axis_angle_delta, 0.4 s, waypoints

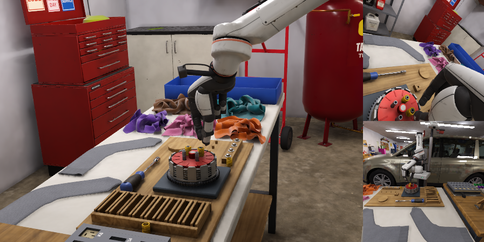R 613 112 138, 1 0 -100, 84 -55 1, 3, tips 22 49 176, 23 84 177, 9 62 104, -14 57 93, -30 56 84. Base. Camera 11 933 506, 61 -74 -30, -78 -63 -4

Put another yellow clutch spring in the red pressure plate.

position: -0.3 -3.5 -0.2; rotation: -0.01 -0.01 -1.00 31.3; gripper: 0.0; thumb: -0.1 0.1 0.0; index: 0.0 -0.1 0.0; middle: 0.0 0.0 0.0; ring: 0.0 0.0 0.0; little: 0.0 0.0 0.0
base: 0.0 0.0 0.0
